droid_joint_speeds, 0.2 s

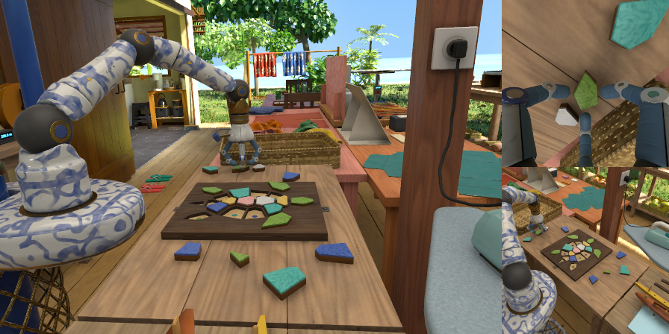R joints -70 54 -36 77 32 59 -70, 435 418 14, 1 -1 -100, -14 99 -1, 48, tips 0 -33 134, 28 16 133, -27 16 132. Torso joints 506. Base. Camera 578 -705 348, -10 95 -28, 100 9 -4

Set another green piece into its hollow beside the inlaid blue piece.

[0.01, 0.03, 0.02, 0.00, 0.01, -0.04, 0.00, 0.68, 0.000, -0.001, 0.017, -0.016, -0.011, -0.004, 0.015, -0.011, -0.004, 0.000, 0.000, 0.000, 0.00]
